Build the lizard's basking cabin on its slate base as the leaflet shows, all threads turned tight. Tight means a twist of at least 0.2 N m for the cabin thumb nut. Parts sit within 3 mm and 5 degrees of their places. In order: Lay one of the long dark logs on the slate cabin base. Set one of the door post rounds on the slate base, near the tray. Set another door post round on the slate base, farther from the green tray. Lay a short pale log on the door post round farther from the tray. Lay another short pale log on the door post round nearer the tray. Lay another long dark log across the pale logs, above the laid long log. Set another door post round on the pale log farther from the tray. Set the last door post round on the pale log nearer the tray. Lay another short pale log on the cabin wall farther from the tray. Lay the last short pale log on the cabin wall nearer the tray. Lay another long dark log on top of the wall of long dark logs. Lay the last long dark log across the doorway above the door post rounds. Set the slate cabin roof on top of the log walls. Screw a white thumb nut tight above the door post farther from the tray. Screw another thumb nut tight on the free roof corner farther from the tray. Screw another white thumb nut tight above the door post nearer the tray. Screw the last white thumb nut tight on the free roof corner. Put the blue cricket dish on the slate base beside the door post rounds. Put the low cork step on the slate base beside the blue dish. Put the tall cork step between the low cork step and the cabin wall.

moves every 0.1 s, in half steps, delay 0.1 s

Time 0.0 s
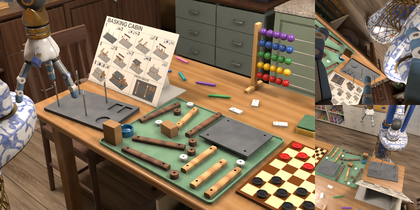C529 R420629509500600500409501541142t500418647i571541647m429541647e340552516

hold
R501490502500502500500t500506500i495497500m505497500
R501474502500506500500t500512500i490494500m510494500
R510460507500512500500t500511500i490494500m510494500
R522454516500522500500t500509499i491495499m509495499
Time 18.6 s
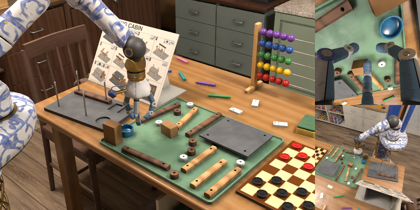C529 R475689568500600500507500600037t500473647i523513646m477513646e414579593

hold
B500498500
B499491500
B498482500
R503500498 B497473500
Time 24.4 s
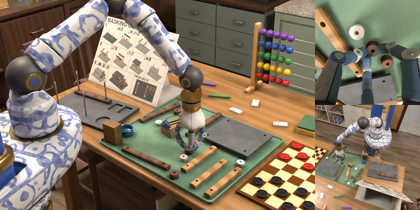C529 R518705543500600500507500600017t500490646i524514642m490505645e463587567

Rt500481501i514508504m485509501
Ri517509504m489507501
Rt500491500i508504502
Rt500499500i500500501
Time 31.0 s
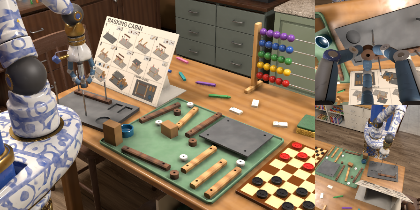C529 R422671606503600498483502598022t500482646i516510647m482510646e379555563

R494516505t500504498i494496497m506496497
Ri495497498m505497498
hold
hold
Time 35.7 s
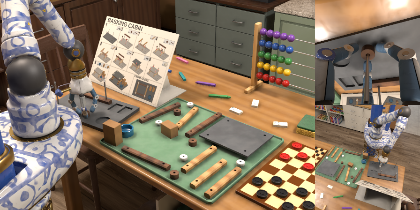C529 R421703607504600500483501598038t500473647i523513647m476514647e384570585

R500464500
R499442498
R500426500500498500500e476462448
R506410501500496500500e479456438
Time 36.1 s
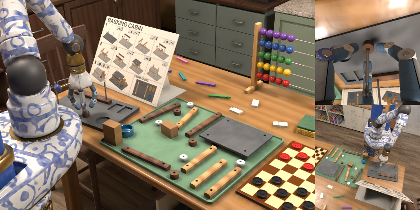C529 R421697607504600500482501598038t500473647i523513647m476514647e382566580

R513400500498494501500e488456434
R536404501498492501500e507462445
R563422501498492501500e525474469
R587456503498492501500e540494507
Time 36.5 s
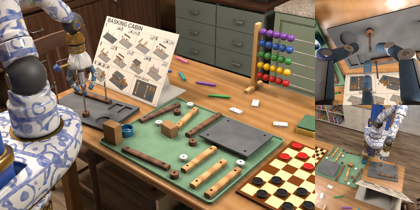C529 R424677607504600501478500598038t500473647i523513647m476514647e380557567

R601490502498492501500e552510536
R608514502500492500500e561524552
R608526502500492500500e566530556
R606530501500490500500e570536555
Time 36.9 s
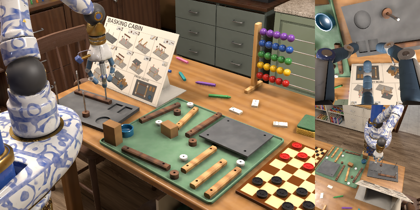C529 R444673608502600500472501596038t500473647i523513647m476514647e391558573

R606532501500490500500
R607532500500490500500
R607530500502492499500
R606530501502492499500e580546530
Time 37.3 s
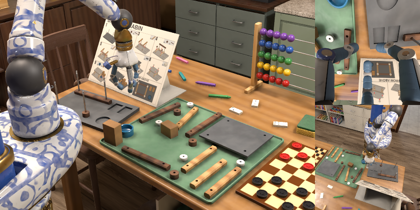C529 R467679608501600499466501594038t500473647i523513647m476514647e407566584

R604530503502492499500e579552526
R604532503502492499500e580556520
R604530503503492500500e580556513
R597528503502494499500
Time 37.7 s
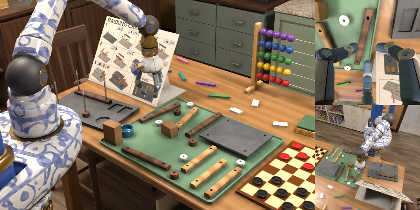C529 R488686608500600499460501592038t500473647i523513647m476514647e424577589

R581524502502496499500
R561518502502496499500
R546512501
R524506502
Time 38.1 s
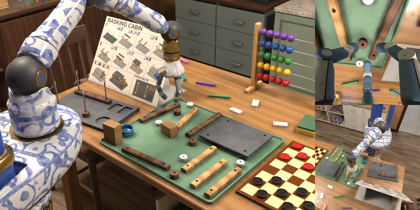C529 R506691609500600499457500590038t500473647i523513647m476514647e438588590

hold
hold
hold
hold
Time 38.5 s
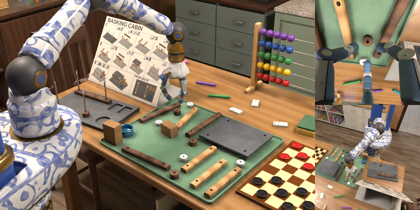C529 R509692609500600500457500590038t500473647i523513647m476514647e441589590

R500522500
R498544501
R500554500
R500550500
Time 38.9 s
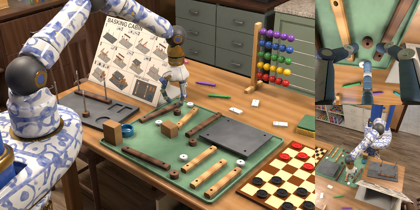C529 R509697609500600500457500590038t500473647i523513647m476514647e442592590

R499540498
R500528500e503520508
R500514500
hold
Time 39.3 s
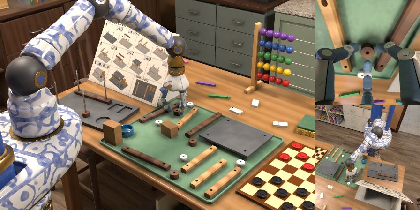C529 R509705609500600500457500590038t500473647i523513647m476514647e444597592

hold
Rt500504500i497498500m503498500
Rt500506500i495497500m505497500
Rt500506500i495497500m505497500
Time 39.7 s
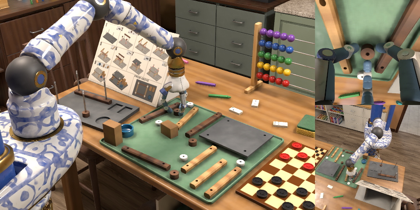C529 R509706609500600500457500590035t500475647i522512647m478513647e444597592

Rt500506500i495497500m505497500
Rt500506500i495497500m505497500
Rt500506500i495497500m505497500
Rt500503499i496498498m504497498
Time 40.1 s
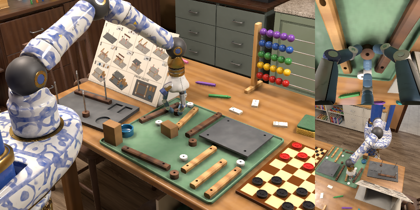C529 R509706609500600500457500590024t500481648i517510648m482510648e444597592

Rt500506496i492495495m508495495
Rt500507496i491495495m509495495
hold
Ri492495496m508495496
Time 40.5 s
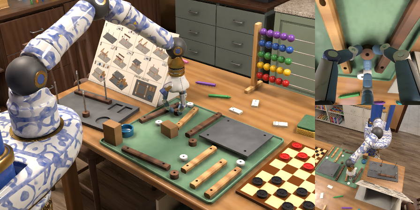C529 R509706609500600500457500590022t500481647i516510647m483510647e444597592

Rt500506497
hold
R500496500
R500484500
R496468501
R482452503
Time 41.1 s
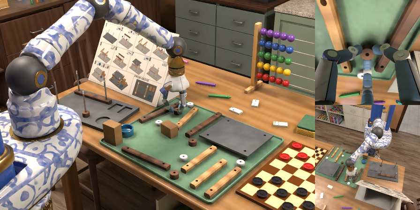C529 R509705609500600500457500590022t500481647i516509647m483510647e443597592

R464442505
R436444510500502500500
R409452515498504501500e422442503
R394460519498504501500e412448503
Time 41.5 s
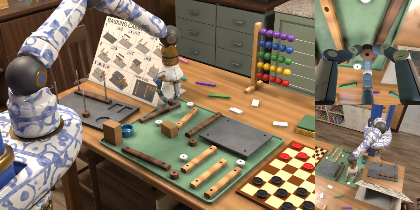C529 R501694610501600501457500590022t500481647i516509647m483510647e436586591

R390466519498504501500e412452498
R387470519498504501500e412454493
R385472520498506501500
R387472522498506501500
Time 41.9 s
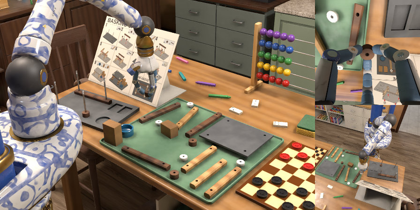C529 R479686614501600500460500592022t500481646i516509647m483510647e417575590

R388472521498506501500
R390472519498506501500e419470475
R389472518498506501500e420474472
R387472519498504501500e425476466
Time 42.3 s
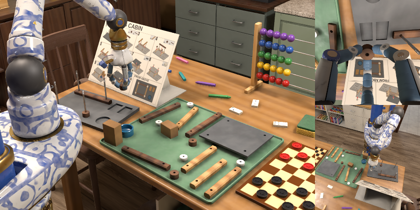C529 R455680618501600500464500593022t500481646i516509647m483510647e400567585

R388472521498504501500i493494496m507495496e430478462
R390472519498506501500e434482462
R390472519498506501500e439484461
R388472521501504502500e441486461
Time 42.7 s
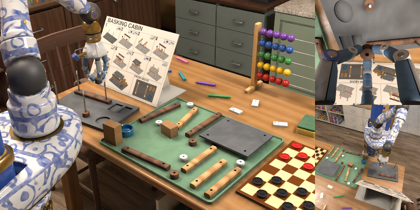C529 R432674622501600500468501595022t500481647i517509647m483509646e385562577

R388472521501504502500e446490460
R390476519498506501500e451496464
R390480519e452500469
R400494517498504501500e457506479
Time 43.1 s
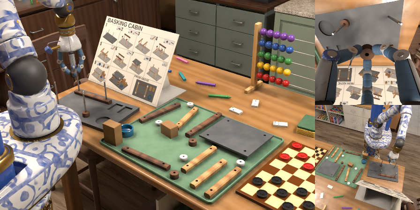C529 R408669626502600500471501596022t500480647i517509646m483509646e373560569

R416508515e463512490
R450526510501502502500e475516503
R479534505
R497524500
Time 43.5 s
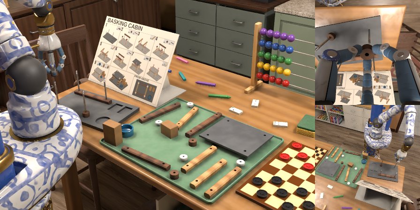C529 R391670629502600499474501596022t500480647i517509646m483509646e364563566

hold
R502500499
hold
hold
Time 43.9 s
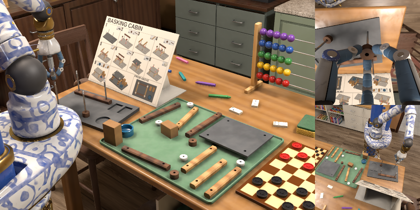C529 R390673629501600500474501596022t500480647i517509646m483509646e364564568

hold
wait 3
R500504500499500498500t500507497m506495497
R498510501
R498512501497500500500
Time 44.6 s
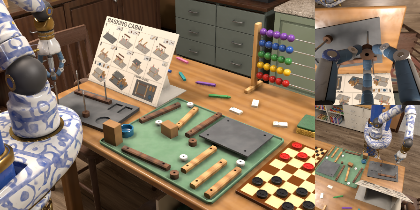C529 R391674629501600500474501596022t500480647i517509646m483509646e364564568

R501510502
R500508500
R500508500
R500508500
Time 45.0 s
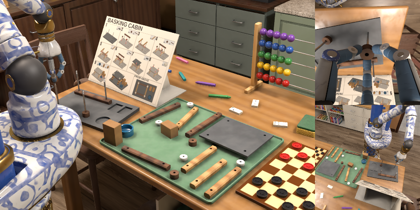C529 R390676629502600498474502596022t500480647i517509646m483509646e364566570

R500508500
hold
R502502499
hold
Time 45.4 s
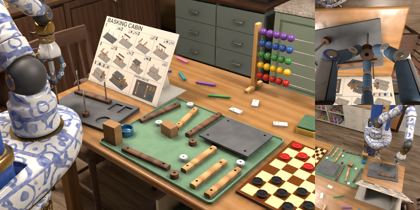C529 R390677629502600498474502596022t500480647i517509646m483509646e363566570

hold
R498504501499500498500
R498508501498500497500
R500510500
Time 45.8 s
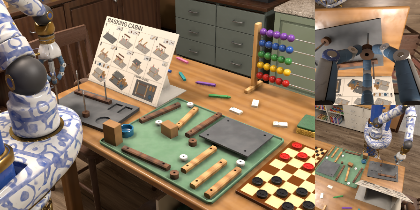C529 R390678629502600498474502596022t500480647i517509646m483509646e363567571

R500510500
R500510500
R500508500
hold
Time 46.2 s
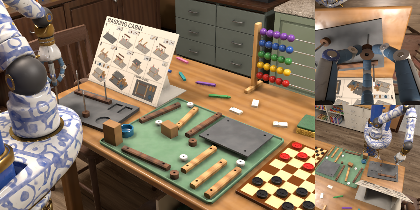C529 R390680629503600497474504596022t500480647i517509646m483509646e362568572

hold
R500500500
hold
R500504500
R500522500
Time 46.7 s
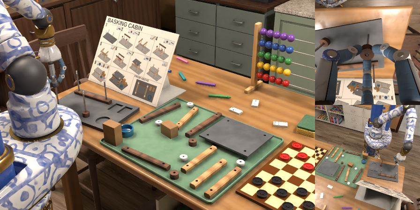C529 R390681629503600497474503596022t500480647i517509646m483509646e362568572

R500544500
R500564500e491534532
R502574499e492542536
R502572499
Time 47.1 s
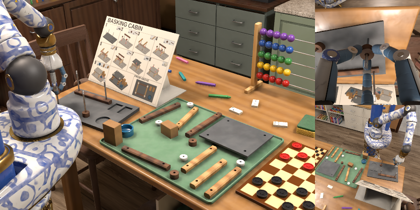C529 R390691629503600497474504596022t500480647i517509646m483509646e362573576

R500558500
R500540500
R500526500t500506498i495496498m504497499
R502512499t500502499i498499499m501499499
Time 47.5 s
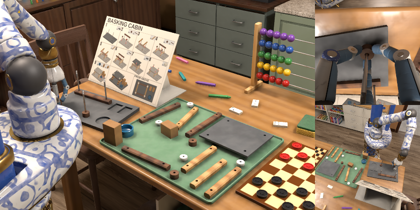C529 R390703629503600497474504596022t500480647i517509646m483509646e361580583

Rt500499500i501500500m500500499
Rt500499500i501500500m499500500
R500500500t500498500i502501500m499501500
Rt500498500i502501500m498501500
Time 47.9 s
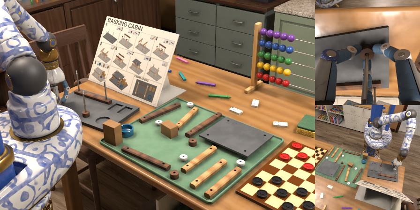C529 R390704629503600497474504596026t500478647i518510647m482510647e362580584

Rt500494500i505503500m495503500
Rt500495500i505503500
hold
hold
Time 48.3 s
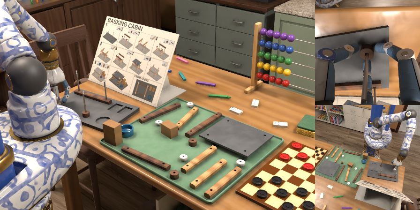C529 R390704629503600497474503596036t500473647i522512647m478512647e362580584

hold
Ri500501500m500501500
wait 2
R500482500
R500462500t500498500i502501500m498501500
R500436500500506500500t500496500i504502500m496502500
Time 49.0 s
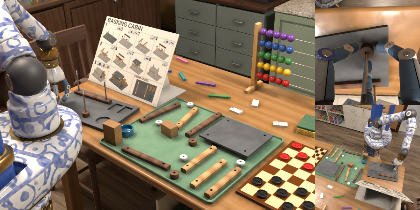C529 R390701629503600497474503596038t500473647i523514647m477513647e362580583

R502418499500514500500i503502500e493462460
R505402496500524500500e493456450
R513396490500532500500e501454447
R533404478500538500500e511454452
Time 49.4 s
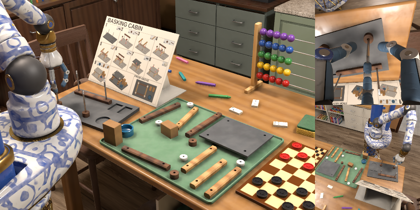C529 R391683629502600498486503599046t500469647i527515647m473515647e361571575

R554420462498540501500e521456457
R570452450497538500500
R577480443499538498500
R580500443499540498500
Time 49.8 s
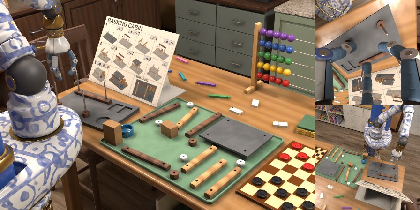C529 R405669619501600498517502599046t500469647i527516647m473515647e367561565

R578508444500540500500e523494508
R577514446499540498500
R572514446499538498500
R572514446499538498500
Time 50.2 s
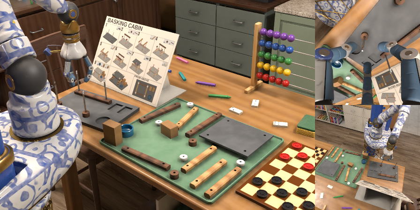C529 R421672608500600497544502590046t500469647i527516647m473515647e372559567

R572514449500540500500
R569514449500540500500e529506526
R569514452499538498500e529510529
R566512451499538498500e534510529
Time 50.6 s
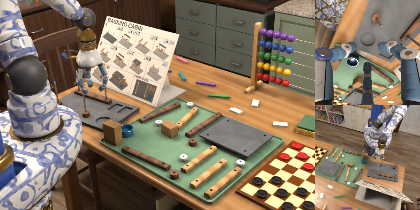C529 R434674598499600498565502576046t500469647i527516647m473515647e378559570

R567512453500538497500e539510529
R567514450500538497500e544512529
R567514450500538500500e548514531
R567512453500538500500
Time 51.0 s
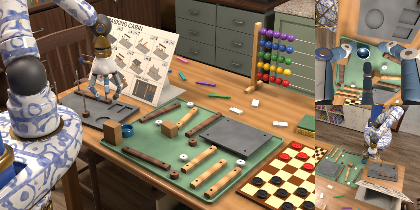C529 R448677588499600498583502555046t500469647i527516647m473515647e387561576

R567512453499540498500
R567512450500540497500
R567514450500538497500
R567514450499538498500e563526525
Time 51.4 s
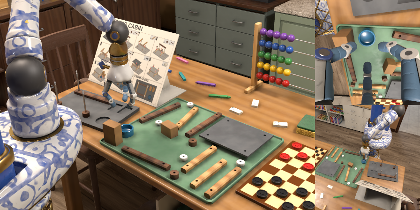C529 R462680578499600499596501529046t500469647i527516647m473515647e399565582

R569514452499538498500e566532526
R569512452502538499500e569530519
R572512449500538497500
R572514446500538497500
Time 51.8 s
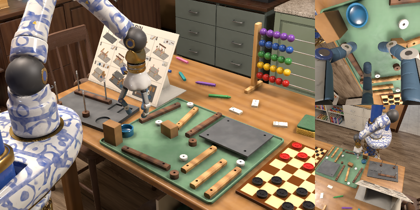C529 R477683568499600499600501501046t500469647i527516647m473515647e414571587

R572514446499538498500
R574514445500540500500
R577516446500538497500e579544496
R580516443500538497500
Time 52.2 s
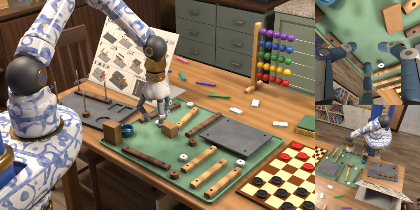C529 R492686556498600499596502473046t500469647i527516647m473515647e430578587

R583516441500538497500
R585516437500538497500
R587516436500538497500e581552468
R585516440500534497500
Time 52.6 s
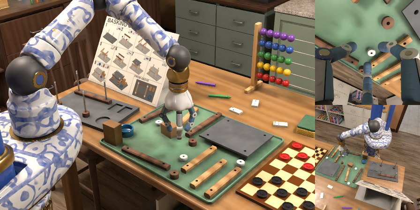C529 R510690544499600500585501448046t500469647i527516647m473515647e448587583

R575516447499528498500
R557510460500520497500
R541506472500514497500
R519502486
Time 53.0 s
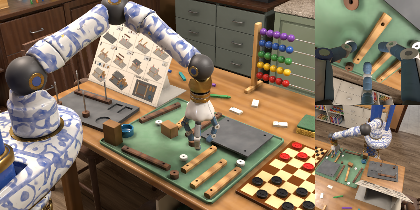C529 R524693534499600500574501433046t500469647i527516647m473515647e462597575

hold
R500500500
R501500502499500498500
hold
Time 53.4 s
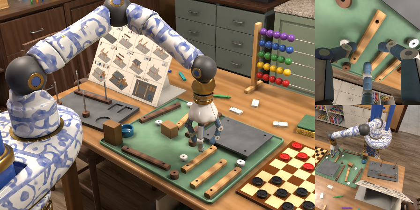C529 R526693532500600500573500432046t500469647i527516647m473515647e464598573

hold
hold
R500520500
R500542500e511528502
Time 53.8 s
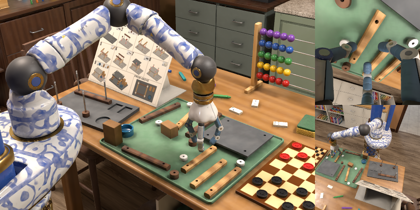C529 R526693533500600499573500432046t500469647i527516647m473515647e464598574

R499554498
R497554500
R499542498
R500528500
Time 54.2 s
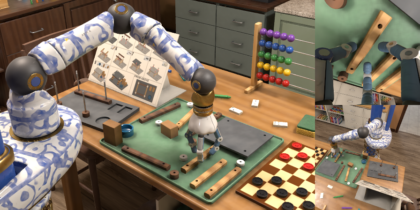C529 R526705532500600499573500431046t500469647i527516647m473515647e467605574

hold
R500504500
hold
Rt500504500i497498500m503499500
Rt500506500i495497500m504498500
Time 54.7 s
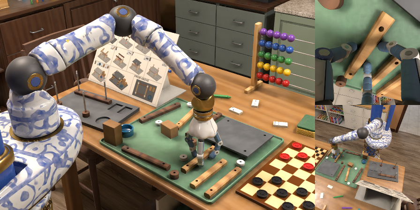C529 R526707532500600499573500432046t500469647i527516647m473515647e467606573

Rt500506500m504497500
Rt500506500i495497500m504497500
Rt500506500i495497500m504497500
Rt500503500i495497500m505498500
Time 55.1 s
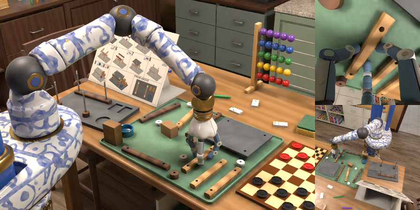C529 R526707532500600499573500432033t500476647i521512647m478513647e467605573

Rt500500499i500499500m505497500
Rm505497499
Ri501500499m505496499
Rm505496499
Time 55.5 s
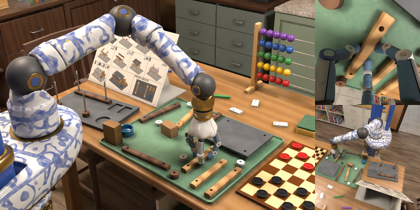C529 R526707532500600499573500432030t500475647i520512647m482511647e467605573

Rt500502499i498498499m501499499
Rt500506498i493496498m504497498
Rt500508497i491495496m506495496
Ri493496497
